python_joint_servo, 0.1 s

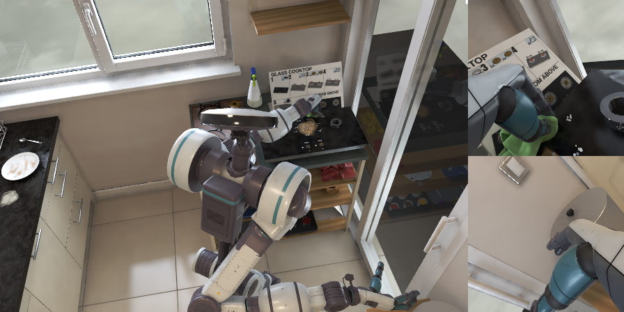R joints -40 -21 67 143 46 -17 89, 81 -616 250, 95 -27 -17, -29 -95 -12, 119, tips 21 -14 152, 30 130 154, 6 130 155. L joints 59 11 -37 77 -3 -58 48, 937 39 103, 36 -6 -93, -93 -12 -35, 1, tips 15 -45 153, 29 -64 155, 5 -70 156. Torso joints 514. Base. Camera -701 -526 1660, 54 39 -74, 51 -86 -8
right.servo_j([-0.700, -0.365, 1.162, 2.492, 0.797, -0.295, 1.551])
right.gripper.move(0.119)
right.move_thumb(0.021, -0.014, 0.152)
right.move_index(0.030, 0.130, 0.154)
right.move_middle(0.006, 0.130, 0.155)
left.servo_j([1.030, 0.195, -0.649, 1.342, -0.057, -1.012, 0.836])
left.gripper.move(0.001)
left.move_thumb(0.015, -0.045, 0.153)
left.move_index(0.029, -0.064, 0.155)
left.move_middle(0.005, -0.070, 0.156)
torso.move(0.514)
base.move(0.000, 0.000, 0.000)

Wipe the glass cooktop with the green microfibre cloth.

right.servo_j([-0.695, -0.365, 1.164, 2.494, 0.794, -0.300, 1.553])
right.move_thumb(0.021, -0.013, 0.152)
left.servo_j([1.028, 0.193, -0.649, 1.332, -0.057, -1.004, 0.838])
left.gripper.move(0.000)
left.move_thumb(0.025, -0.075, 0.141)
left.move_index(0.028, -0.044, 0.146)
left.move_middle(0.006, -0.057, 0.150)
